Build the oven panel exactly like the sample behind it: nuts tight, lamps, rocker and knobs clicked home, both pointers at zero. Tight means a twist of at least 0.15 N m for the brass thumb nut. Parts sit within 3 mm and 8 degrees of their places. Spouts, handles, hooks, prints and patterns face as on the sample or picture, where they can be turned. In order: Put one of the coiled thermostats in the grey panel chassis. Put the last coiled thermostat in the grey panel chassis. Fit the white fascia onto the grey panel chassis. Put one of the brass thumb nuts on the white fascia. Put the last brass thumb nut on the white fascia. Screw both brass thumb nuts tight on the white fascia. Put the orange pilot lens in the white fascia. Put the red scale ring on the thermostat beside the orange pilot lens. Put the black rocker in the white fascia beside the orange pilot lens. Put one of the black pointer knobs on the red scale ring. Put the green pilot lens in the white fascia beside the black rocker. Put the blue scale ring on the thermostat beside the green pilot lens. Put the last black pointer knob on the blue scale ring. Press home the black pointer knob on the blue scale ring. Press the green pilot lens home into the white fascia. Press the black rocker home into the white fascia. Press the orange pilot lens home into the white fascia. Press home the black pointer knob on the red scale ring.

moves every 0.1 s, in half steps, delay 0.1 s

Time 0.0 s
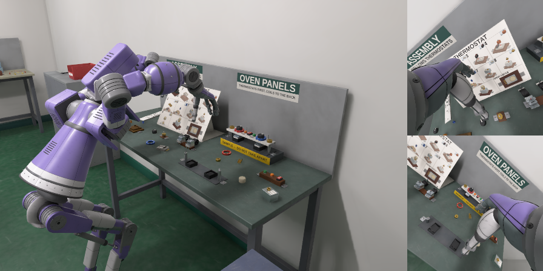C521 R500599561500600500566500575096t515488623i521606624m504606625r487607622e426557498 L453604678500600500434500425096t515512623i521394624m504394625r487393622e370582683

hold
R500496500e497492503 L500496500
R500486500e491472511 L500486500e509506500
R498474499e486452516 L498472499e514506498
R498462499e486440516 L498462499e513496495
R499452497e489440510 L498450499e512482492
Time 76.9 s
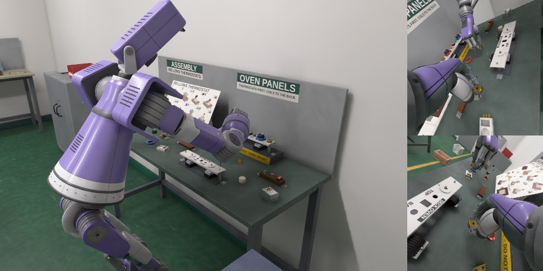C521 R519653591500600500433500574017t515531624i524564625m506562625r490542556e521610503 L462643616500600500400500509017t515469624i523436625m507438625r490457556e365594618

R497488397499468502500t501513496m500495498 L557512414
R495498396499468502500i498492498 L550512424t501491498
R496500395499468502500t501514496m500495498 L537514444
R495500396499468502500e509490423 L522514466
R496502403497470501500 L509512484
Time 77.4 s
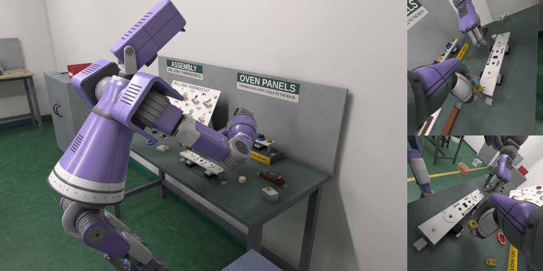C521 R518646564501600501415500553017t515532624i524564625m506562624r490543556e526610484 L477647594500600500400500509017t514469624i523436625m507438625r490457556e382612615

R497502415497474501500 L502508496
R497506439499480502500 L500506500
R498508462499488502500 L500504500
R499510484499494502500t501511497i499492498m499495499
Rt501509498i499493498m500496499
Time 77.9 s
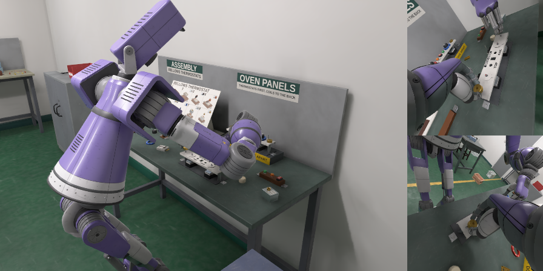C521 R518647546500600500406500535017t515532624i523564625m506562624r490543556e527608470 L478649592500600500400500509017t514469624i523436625m507438625r490457556e383614614

R500504500
hold
R500502500
R500502500
hold
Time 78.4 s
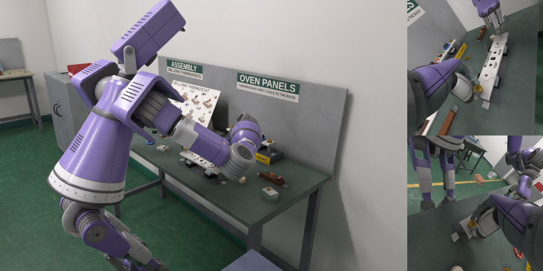C521 R518648545500600500406500534017t515531624i523564625m507562625r490543556e526608470 L478649592500600500400500509017t514469624i523436625m507438625r490457556e383614614

hold
hold
R500504500 L501504503
R502510501 L501510503t503491498m500501500
R502512501 L501512503
R500510500 L500510500
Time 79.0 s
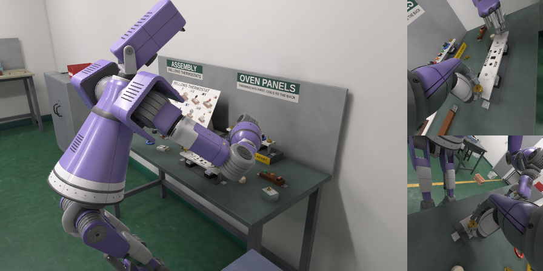C521 R518649545500600500406500534017t515531624i523564625m507562625r490543556e526609470 L478650592500600500400500509017t514469624i523436625m507438625r490457556e383614614

R500510500 L500510500
R500510500 L501508498
Lt501491498i500505499m499503499
L500502500t501490497
Lt501488496i500506498m500503498
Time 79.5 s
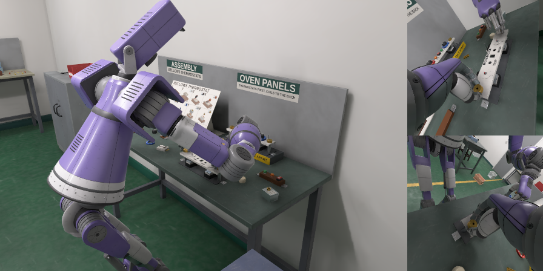C521 R518652545500600500406500534017t515531624i523564625m507562625r490543556e526610470 L478652593500600500400500509017t515470624i523436625m506439625r490457556e383614613

Lt502486496i499507498
R501500498500502500500t502511497i500494499 L503502499t502487496
R499500497500510500500t502510497m499496498 L502502496500508500500t501492498i499505499m500501500
R498500499500520500500t502509497 L502500496500520500500t502490497i499506499
R498500499500528500500t502508498i499496499m500497499 L502500496500532500500t502487496m500502499
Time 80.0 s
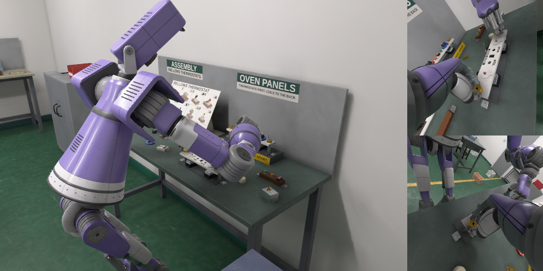C521 R518652545500600500408500539017t514531624i524564626m506562625r490543556e526610469 L478652592500600500401500513017t514469624i524436625m506439624r490457556e383614613

R498500499500538500500t503507498m500498499 L502502496500546500500t503486496i499507498m500504499
R498500499500560500500t503506499r500500501 L502502496500570500500t503487496i499506498m500503499
R498502499500582500500t503507498 L501502498500594500500
R498502499500596500500t503509498 L499502497500610500500
R500500500500602500500i499496499 L499502497499616502500
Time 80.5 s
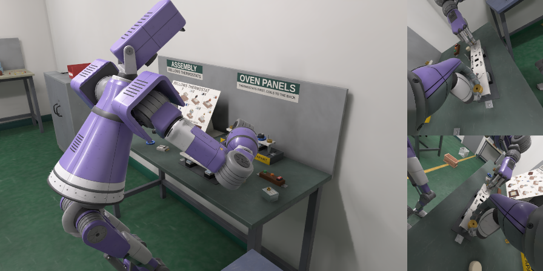C521 R518652545500600499439501579018t515530624i524563626m506562624r490543557e523610458 L479652592500600501424500565016t514469624i524437625m506439624r490457556e388610618

R498500499500602500500t503511497i499495498m500497499 L499500497499614502500
R498500499503602499500r500500499 L498500499499614502500t505486496i499507498
R497500501503604499500 L498502499500616500500
R497500503503606499500t502512497i499493498m500496499 L498500499500616500500i499508498
R498500504500604500500t502514496 L498500499502614501500e596456498
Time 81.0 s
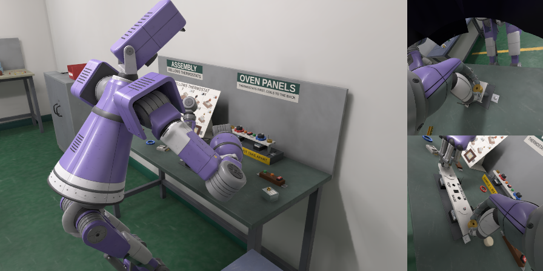C521 R518652545500600499523501597017t515531624i524564625m506561624r490543556e516613447 L479652592501600500515500599016t515469624i524436625m506439624r490457556e412608618

R498498504500606500500t503515496i499493498m500496499 L497500501502616501500e593426508
R501498503501604498500t504514496 L497500503502614501500e585412506
R501500503501604498500i499494499m500497499 L498500504502612501500e580410497
R500498504499596497500t503513497i499495499m500498499 L498500504502606501500t503487497i498507498e572410491
R499498506499582497500t503512497e430558600 L499500506502596501500e559418487
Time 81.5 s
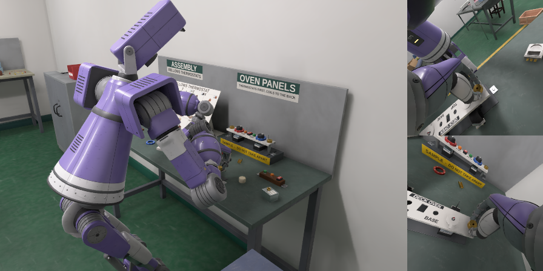C521 R518652545499600501591501542017t515530624i524563625m506560624r490543556e503631462 L479652591500600499592500540016t515469624i524436625m506439624r490457556e434592619

R501498507499554497500t503511497i499496498m500499499e412554581 L499500506502566501500t504488497m500502499e538442489
R500500504500530500500t504510497i500498499e415542555 L499502506500536500500t504489497i499507498
R501500503t504509498i500499500m500499500 Lt505490497i500506498m500502499e505486498
R501500503498504499500t504510498i500498500r500500501e481506513 L499502506501504498500t505491497m500501499
Rt504514496i499495499m500497499 Li500505499m500501500
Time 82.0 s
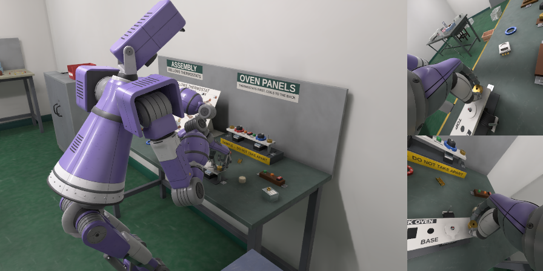C521 R517652545500600500600500509018t514529624i524563625m506562625r490543556e486641477 L478652591499600499600501500017t514469624i523437625m506439624r490457556e443579617

Rt504513497 Lt505489497
R503500503500498500500t503509498i499497499m500498499r500500499 L502500505t504490498
R503500503500494500500t501503500i500499500m500499500 L502500505501492498500t501497499i500502499
R501500503500486500500t500499500i500501500m500501500r500500499 L502502505501484498500t500501500i500500499m500500499
R501500503500474500500t500499500i500502500m500502500 L501502507501472498500t500502500i500499500m500499500
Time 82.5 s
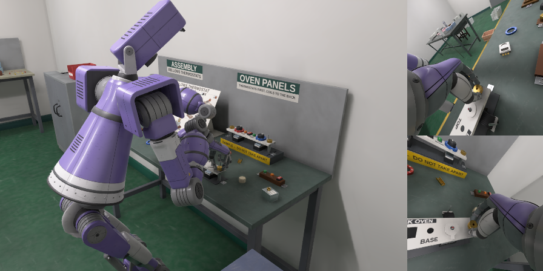C521 R518652545500600500599500511019t514529625i524563625m506561625r490543556e486642478 L478652591500600499600500502018t514470624i524436625m506439625r490457556e443579617

R500500504500460500500t500498500i500502500m500503500r500500501 L500502504500460500500t501502500i500498500m500498499
R501500503500434500500t500498500i500503500m500503500 L501502503500432500500t501502500i500497500m500497500
R500502500500410500500t500495499i500506500m500506500r500499502 L502502501501408498500t501504500i500495500m500495500r500501502e460508524
R501500498500394500500t501496499i500505500m500506500r500499505 L502500501501394498500m500494500r500501505
R500500500500392500500t501498500r500498506 L501500498500392500500m500495500r500501505
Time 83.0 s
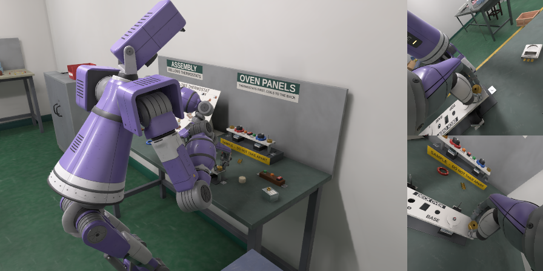C521 R518652545500600500584500554026t514525625i524567625m506565625r490543557e492638465 L478652592500600500589500547025t514473624i524433625m506434625r490457556e437581620

R500500500500392500500r500498506 L498500499500392500500r500501505e421508534
R500500500501390503500r500499505 L499500502500390500500m500499501r500501505
R501498498501390503500 L500500500499392497500r500501504e407498530
R503498499501392503500 L500500500499392497500r500501503
R502498501502390501500r500500501 L500500500499390497500
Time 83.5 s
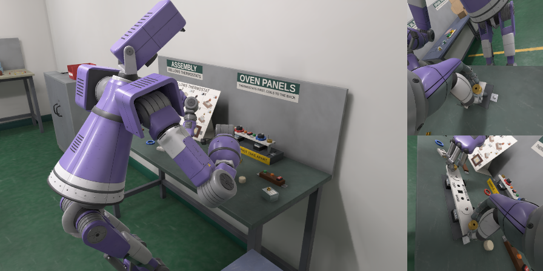C521 R517652545501600499494501600032t515523625i524570625m506570625r490540565e509621450 L479652592500600501503499600031t515476624i524430625m506429625r490459565e417582628

R502498501501392503500e543482555 L500500500498390499500e410484514
R500500500501402503500 L498500499498402499500
R499500502499412502500 L501498498501414498500
R500500500500420500500 L499500497501422498500
R502498501500420500500 L500500496498422499500e458514496
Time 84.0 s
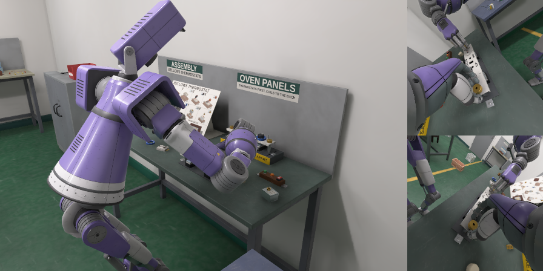C521 R517652545500600500425500566032t515523625i524570625m506570625r490540566e520616462 L478652592499600501431499572031t515476624i524430625m506430625r490460566e398579630

R500500500500420500500 L499498497498420499500e455546488
R499500502500418500500e524476568 L500500500500418500500e460570482
R499500502500408500500e537450568 L502500501503406499500
R502500501501400498500e544430571 L501500503501398498500
R502500501501394498500e541418574 L504498502501390498500
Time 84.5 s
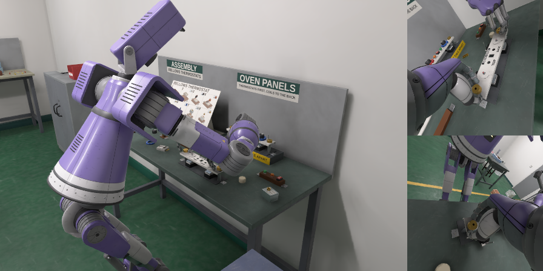C521 R517652545500600500401500488032t515523625i524570625m506570625r490540566e526610479 L478652592499600500400499498031t515476624i524430625m506430625r490460566e389589627

R500500500500392500500e532418574 L502500501501390498500
R500498500498392499500e523414574 L502498501503390499500
R501500498498394499500e515414568 L500500500502392501500
R501500498500400500500e506414562 L500500500502398501500
R499502497499416502500e502428549 L501502498501416503500e579542462
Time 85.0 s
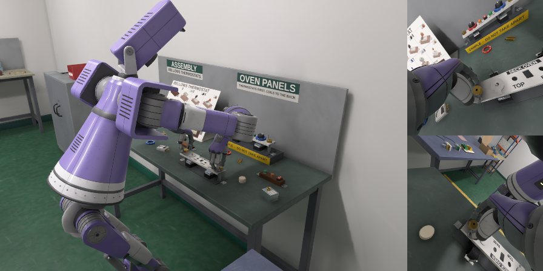C521 R518652545500600500452501412032t515523625i524570625m506570625r490540566e533589498 L479652592501600499444500417031t515476624i524430625m506430625r490460566e403605621

R499500497500450500500e499454530 L502500496501450503500e560500488
R498502499500476500500 L501502498501474503500e543476507
R500500500500492500500
L499500502
hold
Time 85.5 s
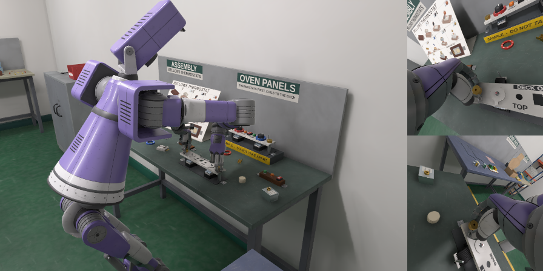C521 R518652545500600500483500402032t515523625i524570625m506570625r490540566e533578505 L479652592500600500474500403031t515476624i524430625m506430625r490460566e416607618

hold
R499500502500506500500t500506500i500495500m500497501 L498500499500506500500t500496500i500504500m500505500
R499500502500512500500m500496501 L498500499500512500500i500505500
R500500500500518500500t500506500i500495500m500496500 L498500499502516501500t500496500m500505500
R500500500500520500500t500504500i500495500m500494500 L498500499500520500500t500496500i500505500m500505500
R500500500500528500500t500505499i500497500m500497499e503498493 L500500500500528500500t500496500
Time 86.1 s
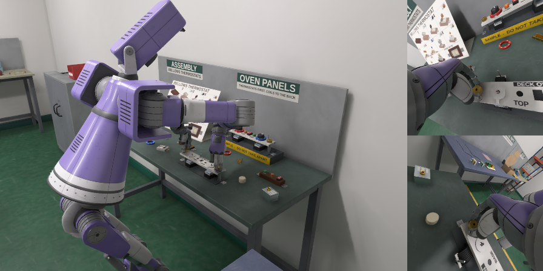C521 R517652545500600500477500403023t515528625i524566626m506567626r490540566e534579505 L478652592500600500469500405024t515473624i524434625m506434625r490460566e415606619

R498500499500540500500t501511496i499495498m500496498r500500497 L499500502500540500500t500499500i499500500m500501500e468472522
R500500500500564500500t502516495i499493498m500494497 L499502502500566500500t500494498i499502499m500502498r500500499
R500500500500588500500t501513496i499494498m500495498 L500500500500588500500t501488496i499505498m500505497r500500497
R498500499500602500500t502514496i499493498m500495498r500500497e512510440 L499500502500602500500t501484495i499507498m500506497e412436532
R498500499500606500500t502515496m500494498 L499500502498606499500r500500497
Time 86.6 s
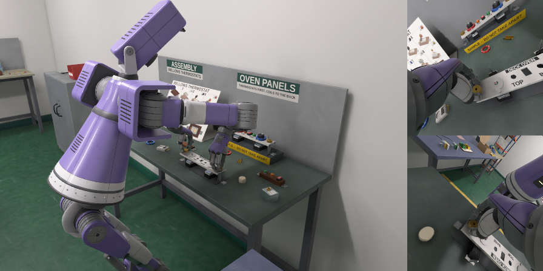C521 R518652545500600500434500425017t515531624i524563625m506564625r490540563e535580499 L478652592500600500428500431018t516471624i523437625m506438624r490460565e404598625

R500500500502608501500t502516495i499492498m500493498r500500497 L499500502498610499500t501485496i499507498m500506498r500500497
R500500500502606501500t501516495m500494498r500501497e508500411 L500500500498608499500
R500498500502596501500 L500500500498598499500i499508498m500507498r500500497e491436514
R498498499500580500500t501514496i498493498m500495498r500501497 L500500500498582499500r500499497
R499500502502576501500t500511497i498495498m500497499 L499500502498574499500
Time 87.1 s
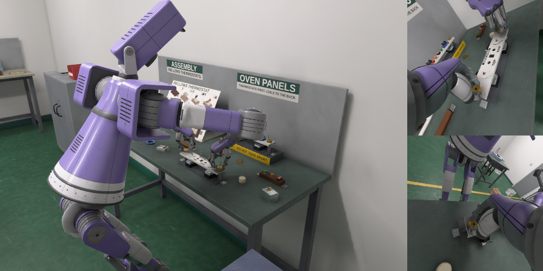C521 R518652545501600500400501500017t515531624i524563625m506563625r490541559e538581479 L478652592499600501400499508017t516469624i523438625m506438624r490460561e391583629

R499500502502572501500t500508498i499496499m500498499r500501498 L499500502500572500500
R499498502502572501500t500507498i499497499 L499500502500572500500t501486496r500499498
R499500502500572500500t500509498i499496499r500501499e491484447 L499500502500572500500e539496501
R500500500500574500500 L500500500500576500500t500488496i499507497m499506497
R500500500500580500500t501511497 L500500500500582500500t500489497r500499499
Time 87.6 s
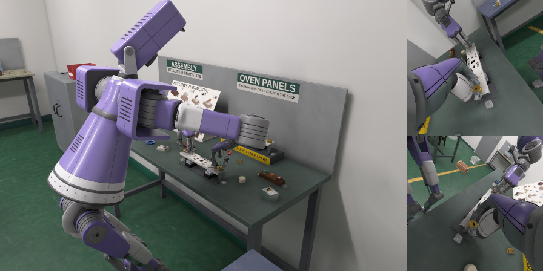C521 R518652545500600500425501566018t515530624i524563625m506563625r490542556e536579463 L478652592500600500430500571016t516469624i523437625m507438625r490458557e398576631

R500500500500578500500t501512497i499494499m500496499 L500500500499580502500i499507498m500506498
R499500502502576501500 L500500500499576502500t500487496i499508498m500507498e563510492
R499500502502572501500i499494498 L500500500500574500500
R499500502500574500500t501510497i499496498m500497499 L500500500500576500500t501485496i499509498m500508497
R499500502500580500500t501509497m500498499 L500500500500580500500t501486496i499508498e570502482
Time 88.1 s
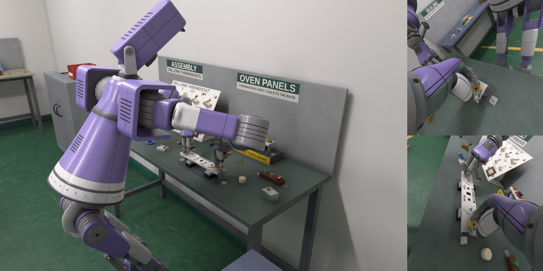C521 R517652545500600500483500598017t515530625i524562626m506563625r490543556e534577453 L478652592500600500491500600016t515469624i524438625m506438625r490457556e412579629

R501500503500588500500t501508498i500497499 L500500500500586500500t501487496m500507497
R502500501500596500500t502510497 L499500502502592501500t501488497i499506498m500506498
R501500503501604498500t502514496i499494498m500495498 L499500502502602501500t501490497e579494468
R501500503501610498500t503515496 L499500502502606501500i499505498m500505498
R501498503501610498500t503516495m499494498e501560593 L499500502500606500500t502491497e564488466
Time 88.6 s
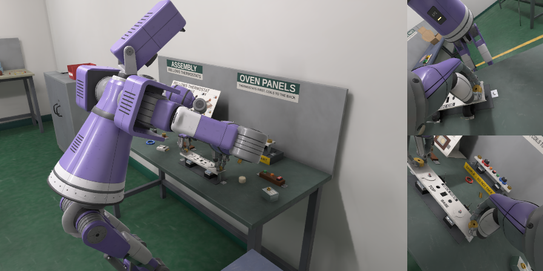C521 R517652545499600500557501582018t514530624i524563625m506563625r490543556e533588456 L478652592500600500565500576017t515470624i524438625m507438625r490457556e431580623

R502498501498602499500i499494498 L499500502500600500500t502491498i499504499m499504498
R502498501498590499500 L499500502500590500500t502489497m499505498
R502498501496566498500 L500500500502564501500t502488497i499506498m500506498
R502498501496538498500 L500500500502534501500t502487497
L499500502500512500500m500505498
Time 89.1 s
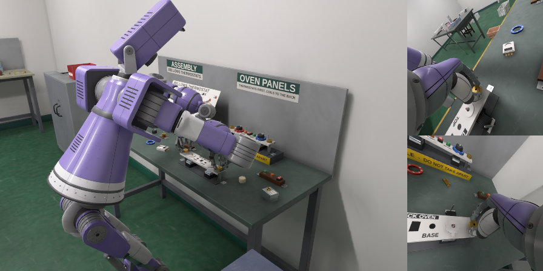C521 R517652545499600501599501515017t515531624i524563625m505563625r490543556e531602476 L478652592500600500600500505017t515470624i524438625m506438625r490457556e443578617

Lt502488497
hold
Lt502489497i499504499
Rt502512497i499495499m500496499 Lt501492498m500503499
R502498501498496499500t501505499i500498500m500498500e506492501 L500500500500494500500t501497500i500501500m500501500e502494501
R502498501498488499500t500499500i500501500m500501500 L500500500500486500500t500501500i501500500m500499500
R502500501498476499500t500499500 L500500500500474500500t500501500i500499500m500499500
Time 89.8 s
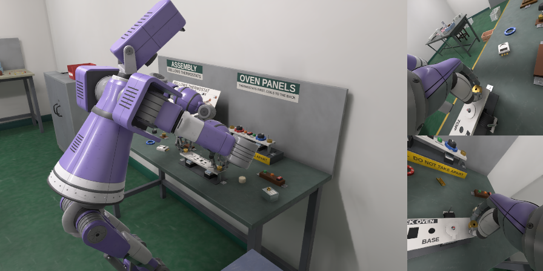C521 R517652545500600500600500510018t515530624i524563625m505563625r490543556e530602478 L478652592500600500600500500018t515471624i524438625m506438625r490457556e443577617

R502500501500462500500t500499500i500502500m500502500 L499500502500460500500t500502500i500498500m500498500
R501500498499436502500t500499500i500503500m500503500 L500502500500436500500t500502500i500497500m500498500
R501500498499412502500t500496500i500505500m500505500r500500501e510446416 L500502500500410500500t501505500i500495500m500494500r500500501e460510524
R501500498498396499500t500495500r500499505 L500500500500396500500t500504500i500495500r500501505
R501500498500390500500t500495499i500504500m501503500r500497506 L500498500500390500500i500496500r500503506e431504534
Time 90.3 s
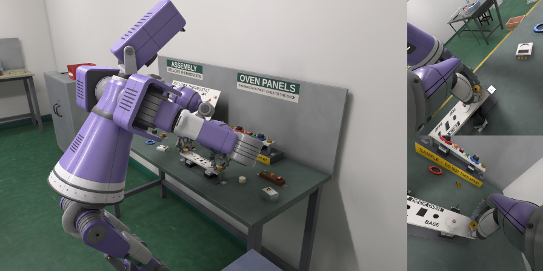C521 R517652545500600500586500552024t515527625i524566625m505566625r490543556e533595466 L478652592500600500590500544024t515474625i524435625m506434625r490457556e438579620

R499502497499390502500t500498499r500498507 L498500499499392497500i500497500r500503507
R501502498499390502500t501500500r500499505e500436456 L500500500499390497500r500501505e412500534
R500500500501402503500t500501500m500501500r500500504 L500500500498404499500r500500504
R502498501502420501500 L500498500498420499500
R503500499502428501500 L500500500500428500500
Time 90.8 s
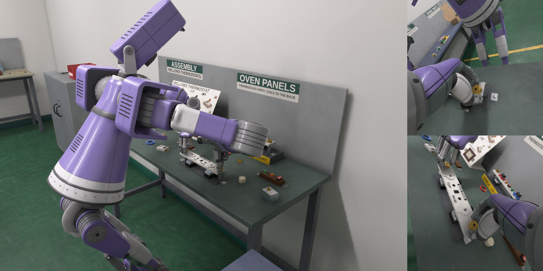C521 R517652545501600499517501599032t515523624i524570625m506569625r490540564e533580452 L478652592500600500525500597032t515477625i524430625m506430625r490460564e419580627

R503500499500430500500 L500500500500430500500t500499500e439490514
R504498502500430500500 L500500500500430500500
R501500503499430502500e514490537 L500500500498430499500
R499500502499428502500 L500500500501430498500
R498498499500426500500 L497502501500428500500e456478504
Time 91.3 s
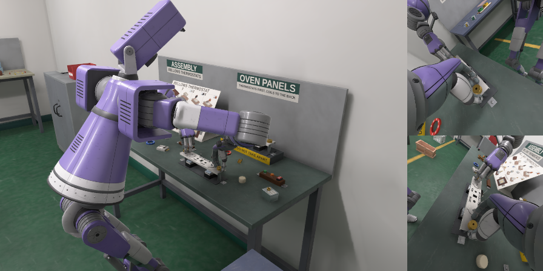C521 R518652545501600499449501586031t515524624i524570625m506570625r490540566e536575458 L478652592500600500455500589031t515476625i524430625m506430625r490460566e404578630

R498498499502426501500 L500500500500428500500
R500500500502426501500 L498500499498428499500
R500502500499428502500e509508561 L499500497498430499500e468510498
R499500502498432499500 L500498500500430500500
R499500502498428499500 L500500500500426500500
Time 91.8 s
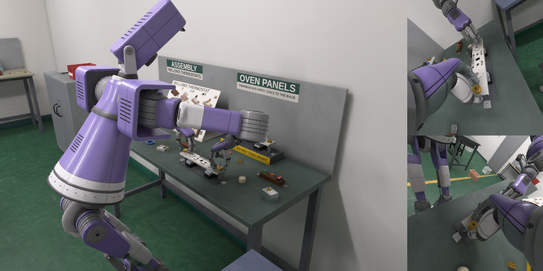C521 R517652545500600501410500544031t515524624i524570625m506570625r490540566e538578471 L478652592500600500414500552031t515476625i524430625m506430625r490460566e394575631

R500500500500418500500 L502500501501416498500
R500500500500410500500e497500578 L504500502501410498500
R500500500501400498500 L504498502501398498500
R500500500499394497500e489490585 L502498501500392500500e563556487
R500502500498392499500 L502500501500390500500
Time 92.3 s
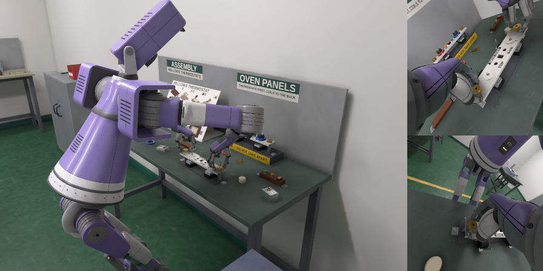C521 R517652545500600501406500465031t515524624i524570625m506570625r490540566e537579489 L478652592500600500403500474031t515476625i524430625m506430625r490460566e394587629

R502500501498390499500e485488570 L502500501502390501500
R502500501500398500500 L500502500502398501500
R500500500501410498500 L501500498504410502500e582548461
R500500500501442498500 L499500497501440503500
R500500500500472500500 L500500500501470503500
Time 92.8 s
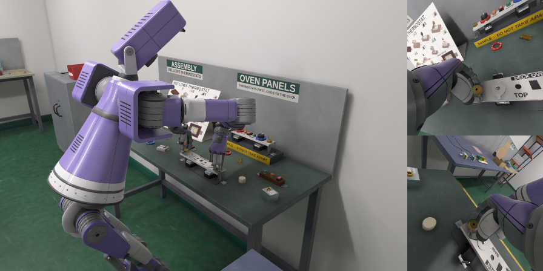C521 R517652545500600500470500405031t515524624i524570625m506570625r490540566e534576505 L478652592501600499461500408031t515476625i524430625m506430625r490460566e414602622

L497504501501488503500
R500500500500498500500
L501500498
R500500500
Rt500502500i500498500m500497500 L500500500500502500500t500496500i500503500m500504500
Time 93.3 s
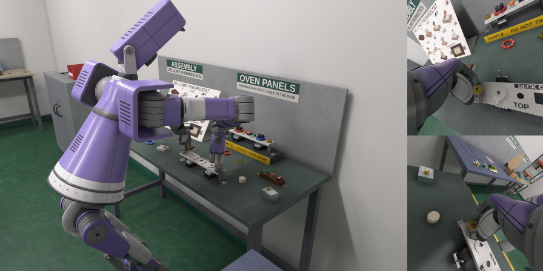C521 R518652545500600500482500402031t515524624i524570625m506570625r490540566e533576506 L478652592500600500474500403031t515476625i524430625m506430625r490460566e417604620

R498500499500506500500t500504500i500496500m500495500 L500500500500508500500t500494500i500505500m500505500
R498500499500512500500m500495500 L502500501500512500500t500494500m500505500
R500500500500518500500t500503500i500496500m500495500 L502500501500516500500t500495500i500505500m500505500
R500500500500522500500t500503500i500496500m500496500 L500500500500520500500t500498499i499500500m500501500
R500500500500528500500t500503500 L499500502500530500500t501492497i499502499m500502498r500500499
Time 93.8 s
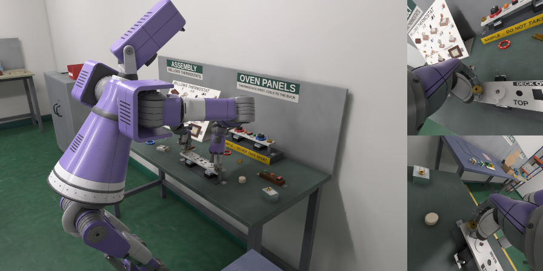C521 R517652545500600500477500403024t515527624i524566625m506565625r490540566e533576505 L478652592500600500469500405022t515472625i524435625m506435625r490460566e416603621

R500500500500542500500t500503500i500497500e506502487 L499500502500542500500t501489497i499503499m500503498r500500497
R500500500500568500500i500499500m500498499 L499500502500566500500e446458530
R500500500500590500500t501509498i499497499m500495498r500500498 L501500503500590500500t500487497i500504499m500504499r500500497
R500500500500602500500t502515496i499494498m500492497r500500497 L501498503500604500500t500486495i500505498m500505498r500500497
R500502500500608500500t502516495e512506426 L501500503500610500500t500484495m500505498e417436521
